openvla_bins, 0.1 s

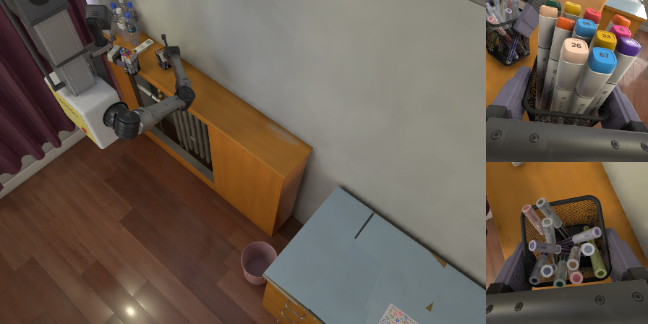R -461 -625 2234, -42 -14 90, 81 -50 30, 79. L -668 -593 2187, 91 42 -1, -37 79 -49, 79. Base. Camera 2597, 1 -52 -85

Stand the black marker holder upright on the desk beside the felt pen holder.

128 128 128 128 128 128 198 125 132 126 128 134 138 198 128 128 128
